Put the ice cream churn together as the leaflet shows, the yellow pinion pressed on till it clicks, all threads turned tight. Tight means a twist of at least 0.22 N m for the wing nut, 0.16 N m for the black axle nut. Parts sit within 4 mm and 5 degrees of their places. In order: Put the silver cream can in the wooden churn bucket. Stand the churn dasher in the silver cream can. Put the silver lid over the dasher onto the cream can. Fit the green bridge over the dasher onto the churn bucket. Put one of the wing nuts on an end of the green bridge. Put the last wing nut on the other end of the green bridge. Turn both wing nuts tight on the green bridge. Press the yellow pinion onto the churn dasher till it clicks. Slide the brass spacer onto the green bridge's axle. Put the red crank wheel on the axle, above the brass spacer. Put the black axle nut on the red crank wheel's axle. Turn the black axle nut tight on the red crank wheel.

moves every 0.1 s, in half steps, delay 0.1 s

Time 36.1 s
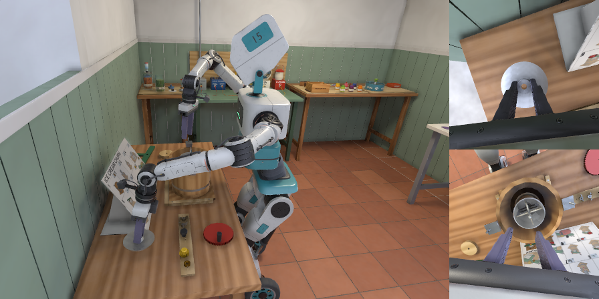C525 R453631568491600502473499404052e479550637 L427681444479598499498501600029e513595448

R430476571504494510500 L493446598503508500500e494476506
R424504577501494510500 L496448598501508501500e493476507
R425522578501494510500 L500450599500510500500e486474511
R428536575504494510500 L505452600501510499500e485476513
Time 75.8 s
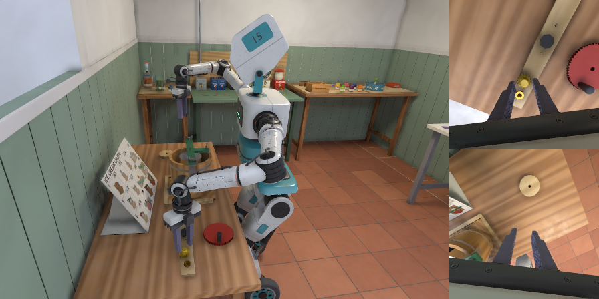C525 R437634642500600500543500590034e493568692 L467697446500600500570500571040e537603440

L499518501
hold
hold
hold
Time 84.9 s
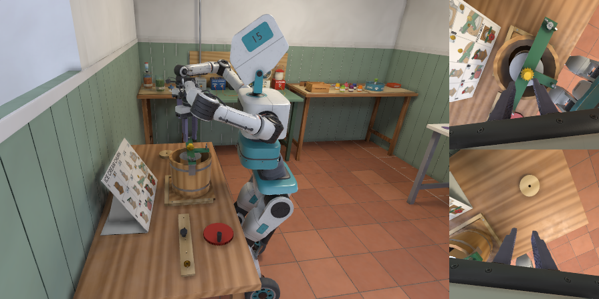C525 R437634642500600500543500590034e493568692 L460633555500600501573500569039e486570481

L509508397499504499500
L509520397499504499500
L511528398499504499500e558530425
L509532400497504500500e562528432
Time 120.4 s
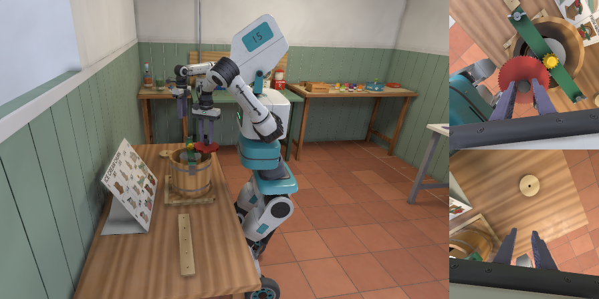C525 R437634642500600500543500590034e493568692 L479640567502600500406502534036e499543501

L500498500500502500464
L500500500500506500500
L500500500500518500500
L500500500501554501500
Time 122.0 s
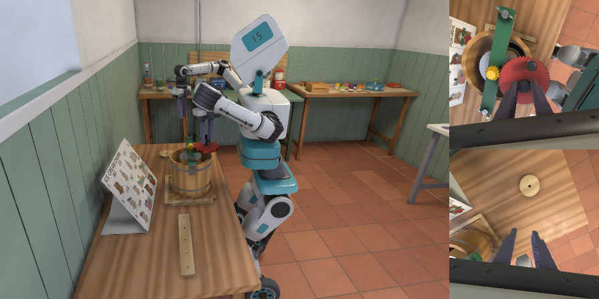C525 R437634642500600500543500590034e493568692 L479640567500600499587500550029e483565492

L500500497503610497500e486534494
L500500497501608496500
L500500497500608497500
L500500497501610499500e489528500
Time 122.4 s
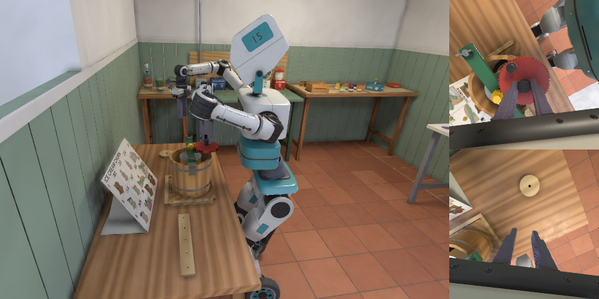C525 R437634642500600500543500590034e493568692 L479640567501600501595499469029e480573491

L499500499501610499500
L499500499500608500500
L499500499501608501500e492524503
L499500499503610500500
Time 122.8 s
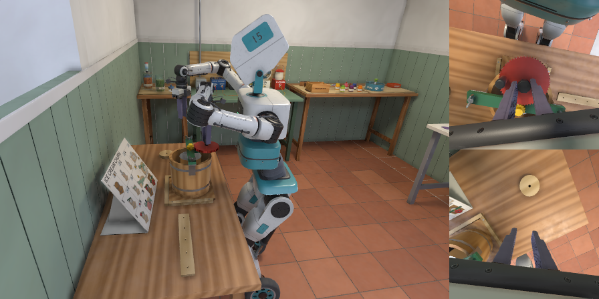C525 R437634642500600500543500590034e493568692 L479640567502600500532499405029e477580492

L499500499503610500500
L499500499503610500500e493526501
L499500499503610500500
L500500500504608499500
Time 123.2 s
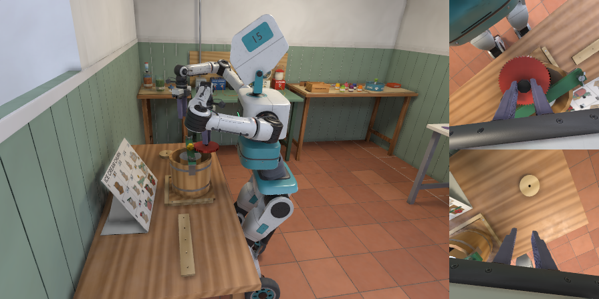C525 R437634642500600500543500590034e493568692 L479640567502600499451500413029e475586493

L500502500504602499500e496522499
L500502500504564499500
hold
hold
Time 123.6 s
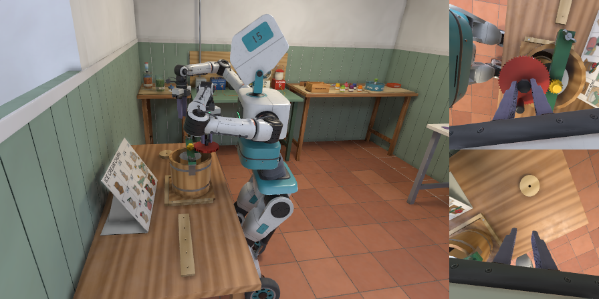C525 R437634642500600500543500590034e493568692 L479640567501600500411501455029e474589493

hold
L500502500500494497510
L500502500500482497507
L500502500500446497500
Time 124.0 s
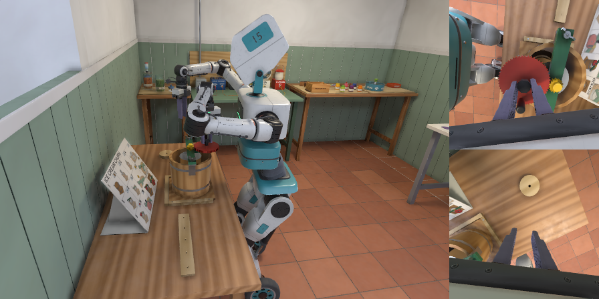C525 R437634642500600500543500590034e493568692 L479640567501600500412501452029e474589493

L500502500499408499500
L500500500499392499500e508472491
L500498500500390500500
L500498500500390500500
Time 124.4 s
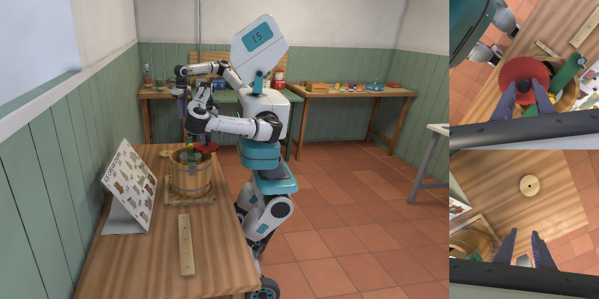C525 R437634642500600500543500590034e493568692 L479641567502600500452500412036e475585493

L500500500499392499500
L500500500497392500500e510468499
L501500501497390500500
L500500500499390499500
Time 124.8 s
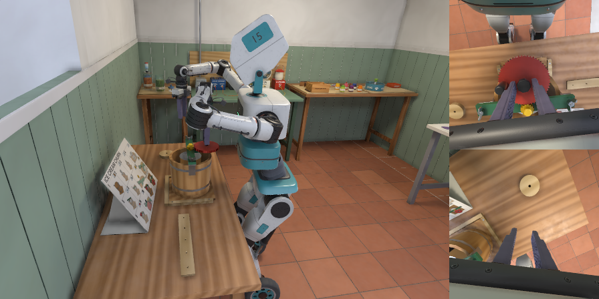C525 R437634642500600500543500590034e493568692 L479641567502600500542499409036e478578492

L500500500499392499500e511472497
L500500500497392500500
L500500500497390500500
L501500499499390499500e514470500
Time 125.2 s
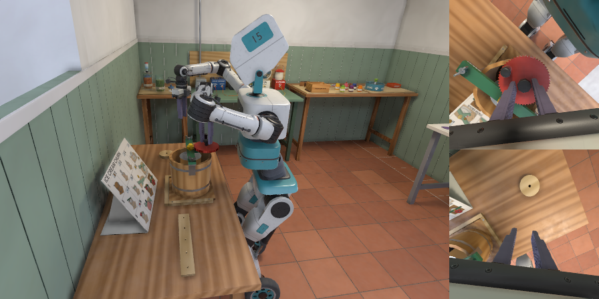C525 R437634642500600500543500590034e493568692 L479641567502600500595498470036e480572491

L500500500499392501500
L501500501499392501500
L501500501499390499500e518466504
L501500499499390499500
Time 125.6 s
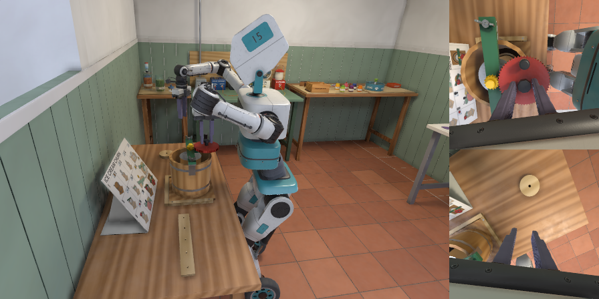C525 R437634642500600500543500590034e493568692 L479641567501600500591499541036e482567492

L500498500497392500500
L500500500497392500500e520464508
L500500500499390499500
L500500500500390500500e524464510
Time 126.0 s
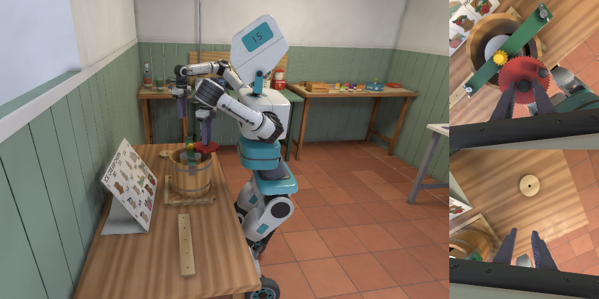C525 R437634642500600500543500590034e493568692 L479641567502600500531500595036e487559494

L500500500499392501500
L500500500497392500500e527462515
L500500500499390499500
L499498501500390500500e531462520
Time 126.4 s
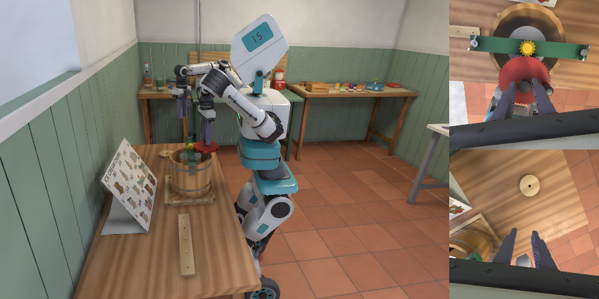C525 R437634642500600500543500590034e493568692 L479641566502600500441501581036e494549497

L500498500500400500500
L500500500499438499500
hold
L500500500500498500500
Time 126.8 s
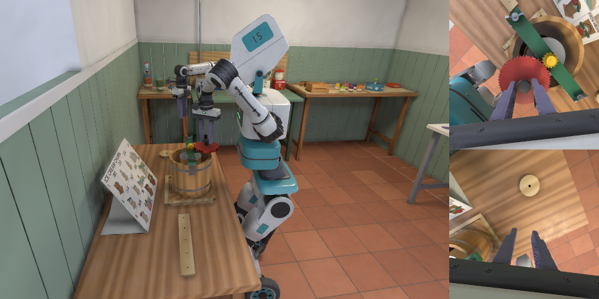C525 R437634642500600500543500590034e493568692 L479641567502600500406502534036e498544500

hold
L500500500500502500464
L500500500500506500500
L500500500500516500500
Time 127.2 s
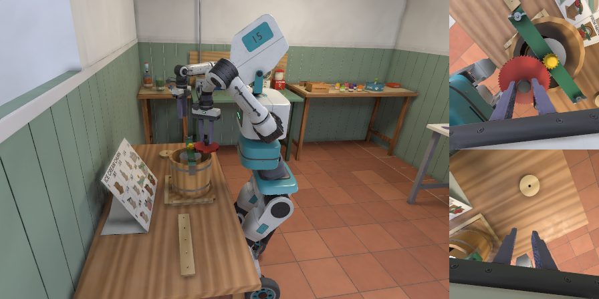C525 R437634642500600500543500590034e493568692 L479641567502600500406502534036e498544500

L500500500501550501500e487514490
L500500500501586501500
L500500500503600500500e472534480
L500500500503600500500
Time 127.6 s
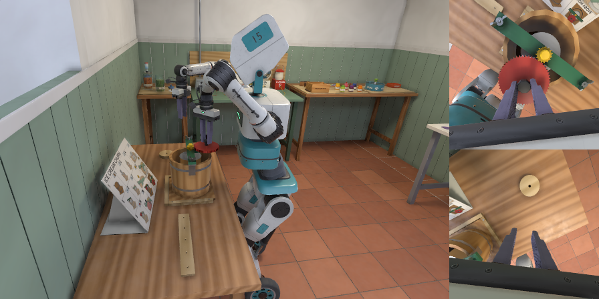C525 R437634642500600500543500590034e493568692 L479641567502600500432502573029e493550497

L500500500503602500500
L500500500503602500500e479536482
L501500499503600500500
L501500499504602499500e480534483
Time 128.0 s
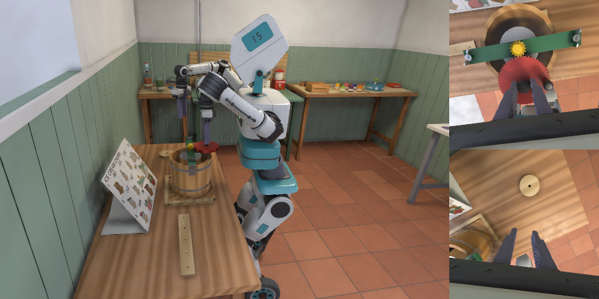C525 R437634642500600500543500590034e493568692 L479641567502600499493501600029e489555495

L501500499504602499500
L501500499504602499500
L501500499506602497500e484536485
L501500499506600497500
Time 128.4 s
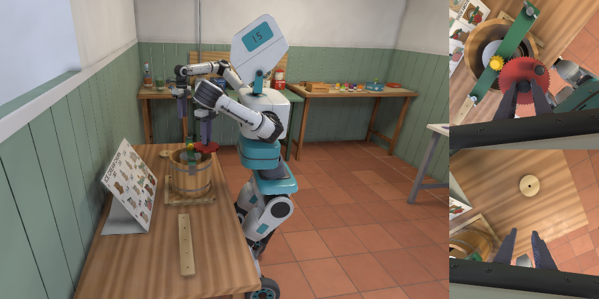C525 R437634642500600500543500590034e493568692 L479641567500600499572501569029e484564493

L500500497504600496500
L500500497503602497500e487532493
L500500497501602499500
L500502497501602499500
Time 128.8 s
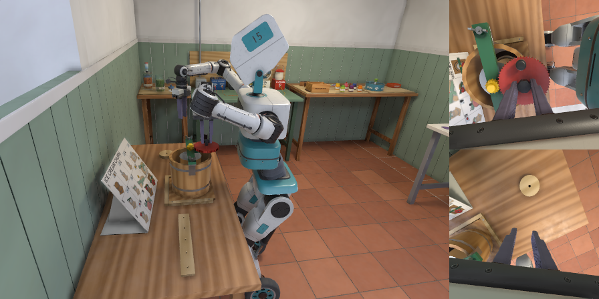C525 R437634642500600500543500590034e493568692 L479641567501600500600499509029e481570491

L500502497501602499500e489528497
L499502499501602499500
L499502499500602500500
L499502499500602500500e490526501
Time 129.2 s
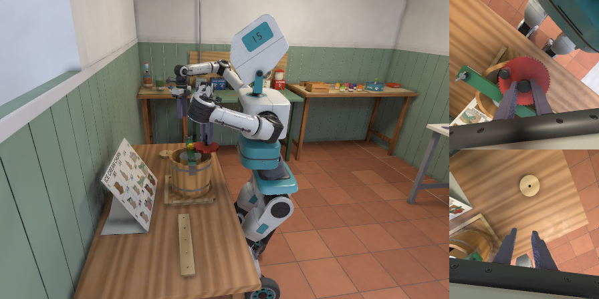C525 R437634642500600500543500590034e493568692 L479641567501600500577499437029e478576491

L499502499501600499500
L499502499503600500500
L499502499503602500500e493524501
L499502499503602500500
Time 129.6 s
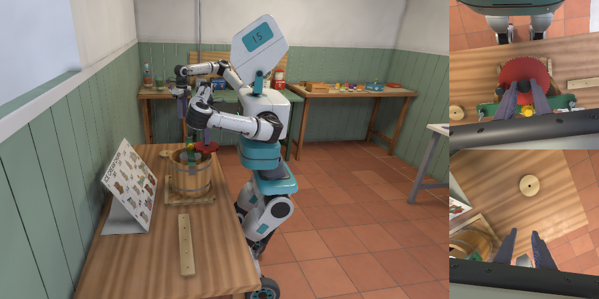C525 R437634642500600500543500590034e493568692 L479641567502600500512500401029e476582492

L499502499503602500500
L499502499504602499500e496522499
L500502500504602499500
L500502500504594499500
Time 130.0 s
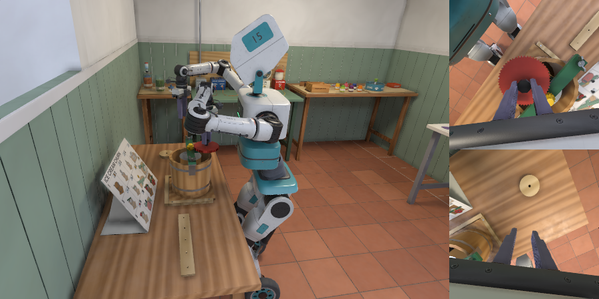C525 R437634642500600500543500590034e493568692 L479641567502600499438500421029e475587493

L500502500504558499500
L500502500501522499500
hold
hold
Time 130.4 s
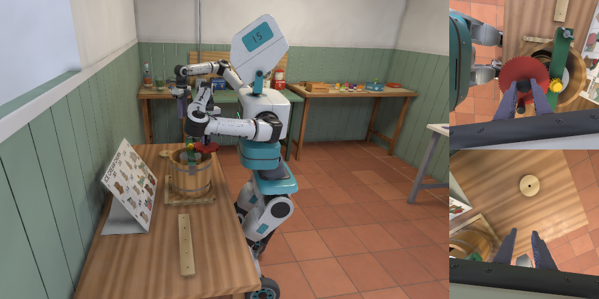C525 R437634642500600500543500590034e493568692 L479641567501600500410501457029e474590494

L500502500501492499510
L500502500501482499507
L500502500500448497500e504486496
L500500500499414499500
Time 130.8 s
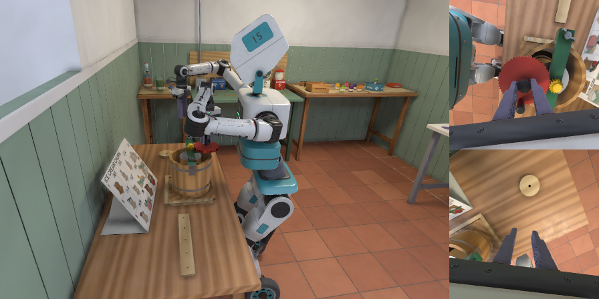C525 R437634642500600500543500590034e493568692 L479641567501600500412501452038e474590493

L500498500499400499500
L500500500499400499500
L500500500500400500500e508474494
L500500500499398501500
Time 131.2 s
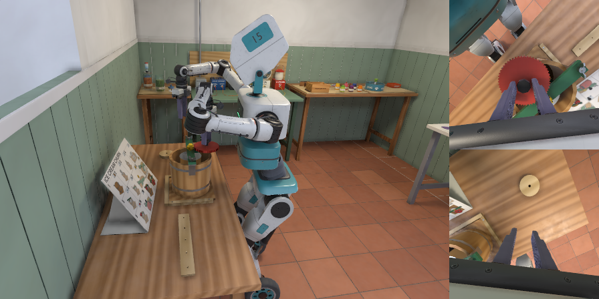C525 R437634642500600500543500590034e493568692 L479641567502600500465501406036e475586492

L500500500497398500500
L500500500499398499500e508476497
L500500500499398499500
L501500499497398500500
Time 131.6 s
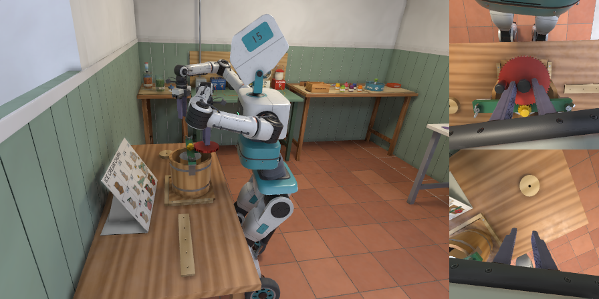C525 R437634642500600500543500590034e493568692 L479641567502600500549499413036e478579491

L500500500497398500500e511470500
L500500500500400500500
L500498500499400501500
L501500499497398500500e511470503
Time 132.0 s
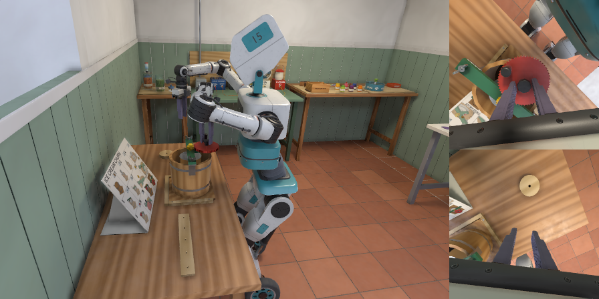C525 R437634642500600500543500590034e493568692 L479641567502600500593499463036e479574491

L501500501499398499500
L500500500499398499500e516470501
L500500500499398499500
L500498500497398500500
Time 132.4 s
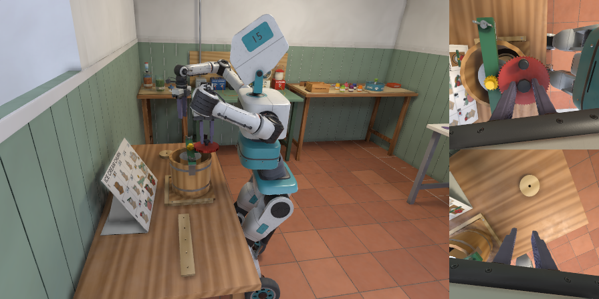C525 R437634642500600500543500590034e493568692 L479641566502600500592498539036e482568492

L500500500499398501500e517466506
L500500500500400500500
L500500500499400499500e520466508
L500500500499398499500
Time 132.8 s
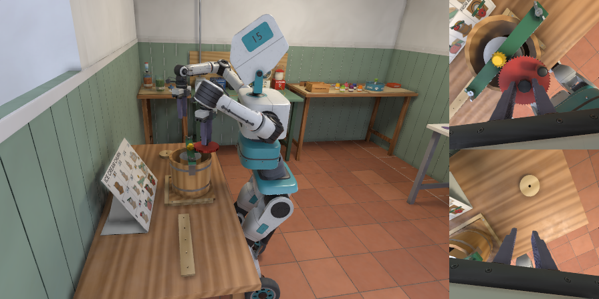C525 R437634642500600500543500590034e493568692 L479641566502600500530499595036e487559493

L501500501497398500500
L500500500497398500500e523464514
L499500501500398500500
L500500500500400500500
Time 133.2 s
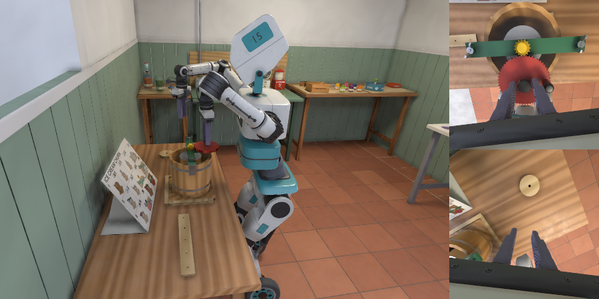C525 R437634642500600500543500590034e493568692 L479641567502600500454501589036e492551496

L500500500497400500500e531462520
L500498500497406500500
L500498500500442500500
L500500500500480500500
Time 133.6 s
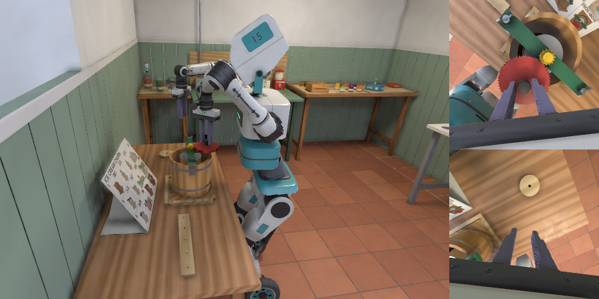C525 R437634642500600500543500590034e493568692 L479641567502600500409502542036e497545500

hold
hold
L500500500500506500464
L500500500500518500500
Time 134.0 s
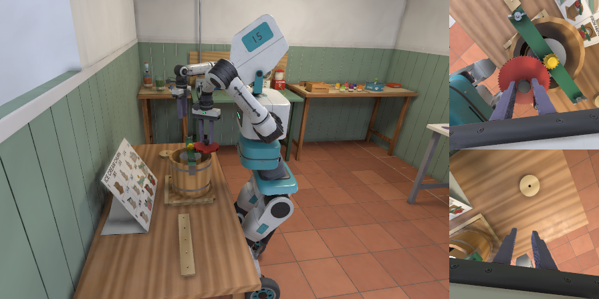C525 R437634642500600500543500590034e493568692 L479641567502600500406502534036e497545500

L500500500503552500500
L500500500503584500500e477528480
L499500499503598500500
L499500499501602501500
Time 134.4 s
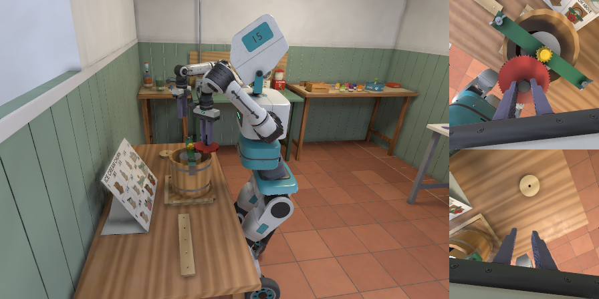C525 R437634642500600500543500590034e493568692 L479641567502600500431501573028e493551496

L499500499501602501500e476534485
L499500499503602500500
L499500499503602500500e480532486
L499500499503602500500
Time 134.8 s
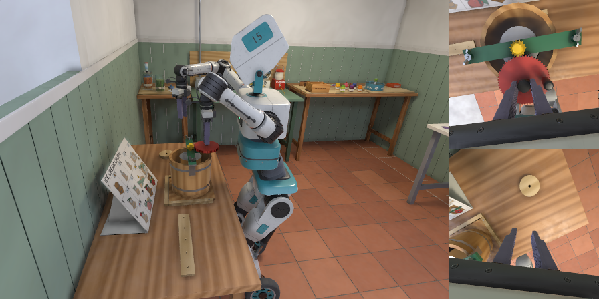C525 R437634642500600500543500590034e494568692 L479641567502600499503501600028e487558494

L499500499504602499500
L499500499504602499500e483534486
L500500500504602499500
L500500500504602499500
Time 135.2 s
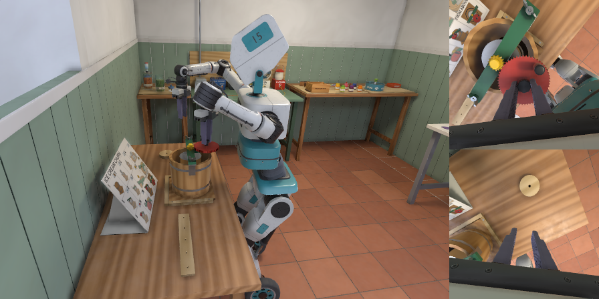C525 R437634642500600500543500590034e493568692 L479641567501600499565500576028e484563493

L500500500504602499500e487532490
L500500500503602497500
L499500499503602497500e489530494
L500500500503602497500
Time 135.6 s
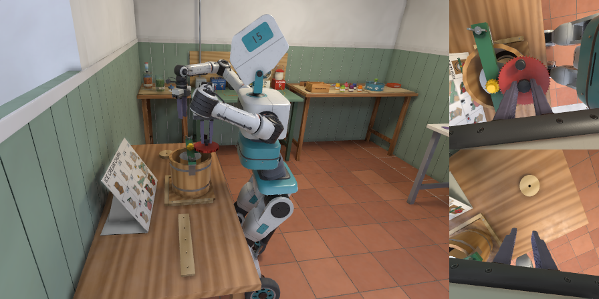C525 R437634642500600500543500590034e493568692 L479641567500600499600500508028e481570492

L500500500501600496500
L500502500500602497500e489526500
L500500500501602499500
L500500500501602499500
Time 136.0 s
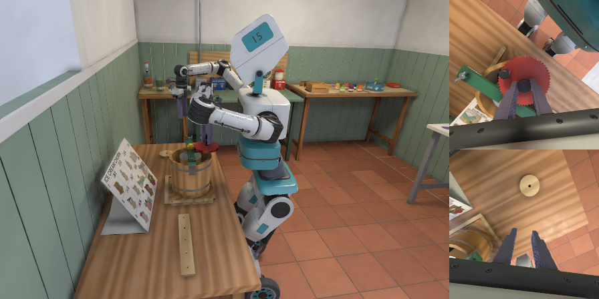C525 R437634642500600500543500590034e493568692 L479641567501600500570499429028e478578491

L500500500501602499500
L500502500501602499500e493522501
L500502500503602500500
L500502500503602500500
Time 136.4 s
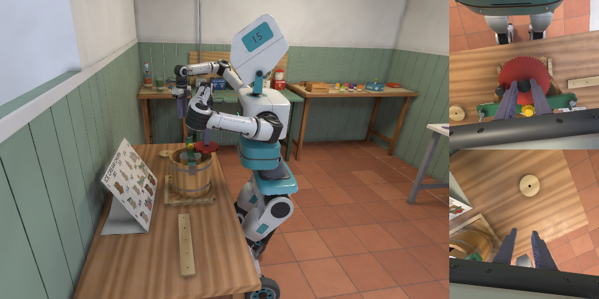C525 R437634642500600500543500590034e493568692 L479641567502600500500500400028e476584492

L500502500503602500500
L500500500503602500500e494522500
L500502500504602499500
L500502500504596499500
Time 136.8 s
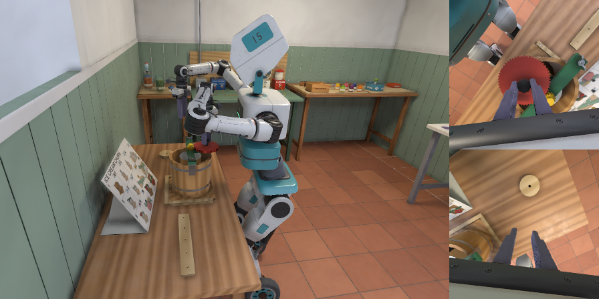C525 R437634642500600500543500590034e493568692 L479641567501600499430500428028e474589494

L501500499503560497500e499514496
L501500499503520497500
hold
hold
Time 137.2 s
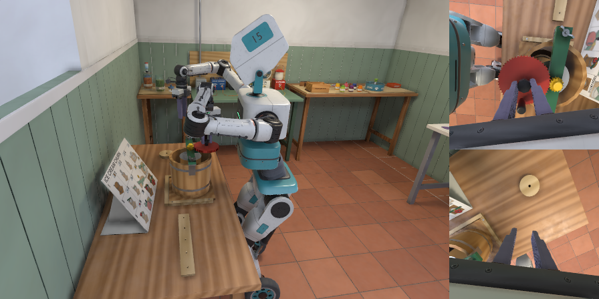C525 R437634642500600500543500590034e493568692 L479641567501600500409500458028e474590494

L501500499500494497510
L501500499500482497508
L500500497500448497500
L500500497500414497500e506484491
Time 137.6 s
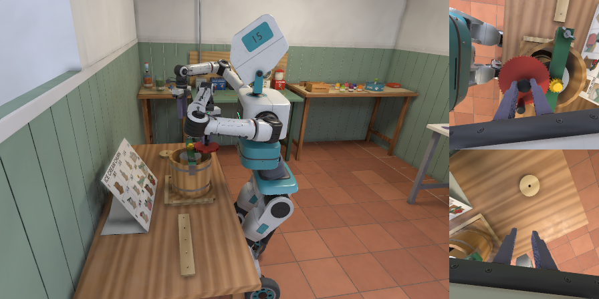C525 R437634642500600500543500590034e493568692 L479641567501600500412501453028e474590494

L500500500499400499500
L501500501499398499500e507474496
L501500501499398499500
L500500500500398500500
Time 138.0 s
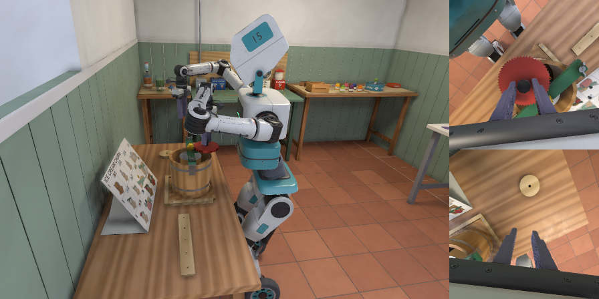C525 R437634642500600500543500590034e493568692 L479641567502600500463500407036e475586492

L500500500499398501500e507478496
L500500500497398500500
L500500500499398499500e510472499
L500500500499398499500
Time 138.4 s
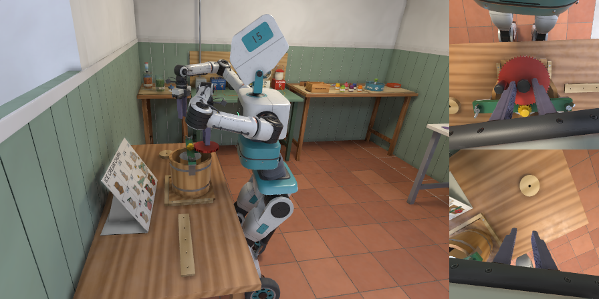C525 R437634642500600500543500590034e493568692 L479641567501600500539499408036e477581492

L500500500497398500500
L500500500497400500500e510472501
L500500500500400500500
L500500500500398500500e514470497
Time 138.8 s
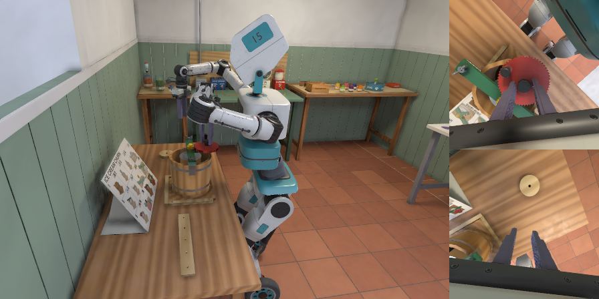C525 R437634642500600500543500590034e493568692 L479641567502600500596498471036e480573491

L501500499499398499500
L500498500497398500500
L500500500497398500500e516468504
L500500500499398499500
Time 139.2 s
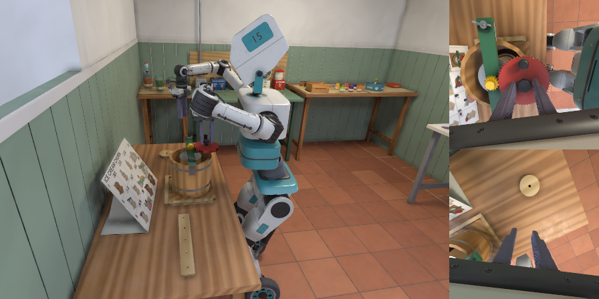C525 R437634642500600500543500590034e493568692 L479641566502600500588499547036e483566492

L500500500499398499500
L500500500499398501500e518466507
L501500501499398501500
L501498501499400499500e520466508
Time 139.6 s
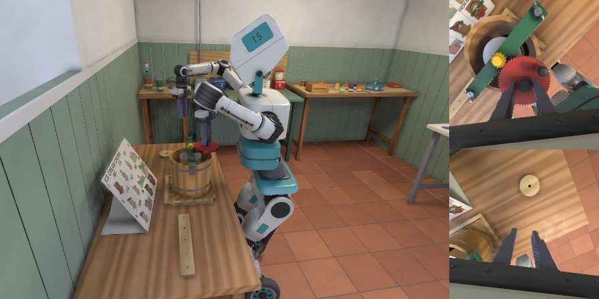C525 R437634642500600500543500590034e493568692 L479641566501600500530500595036e487559493

L500500500499400499500
L500500500499398499500
L500500500500398500500e526464514
L499500501499398501500
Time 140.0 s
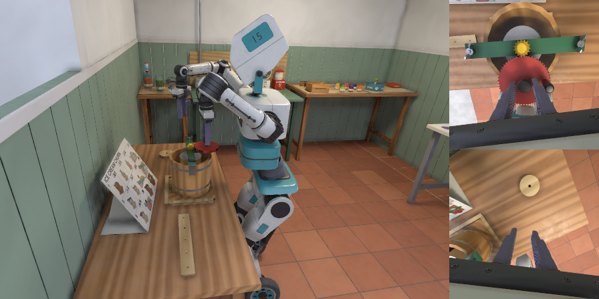C525 R437634642500600500543500590034e493568692 L479641566502600500464501593036e490554495

L500500500497398500500
L500500500499406499500e527468518
L500498500500442500500
hold
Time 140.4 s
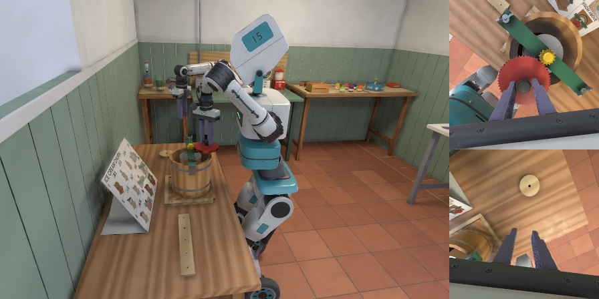C525 R437634642500600500543500590034e493568692 L479641567502600500407502538036e497545499

L500500500500498500500
hold
L500500500500502500464
L500500500500506500500
